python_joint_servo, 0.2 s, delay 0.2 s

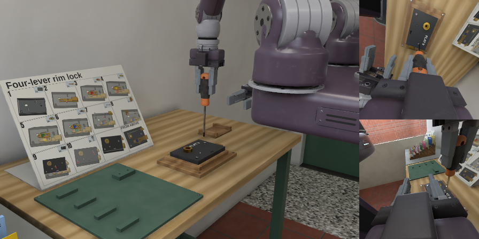R joints 35 64 17 116 -112 -76 -19, 309 -118 179, 17 98 -11, 99 -17 3, 50. L joints -39 34 22 81 0 43 137, 410 -92 207, 0 1 -100, 99 14 0, 32. Torso joints 840. Base. Camera -158 789 424, 58 -76 -29, -79 -61 1
right.servo_j([0.609, 1.122, 0.302, 2.031, -1.955, -1.333, -0.324])
right.gripper.move(0.050)
left.servo_j([-0.679, 0.591, 0.387, 1.420, -0.007, 0.750, 2.391])
left.gripper.move(0.032)
torso.move(0.840)
base.move(0.000, 0.000, 0.000)

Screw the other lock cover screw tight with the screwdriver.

left.servo_j([-0.694, 0.621, 0.390, 1.399, -0.007, 0.738, 2.406])
left.gripper.move(0.022)
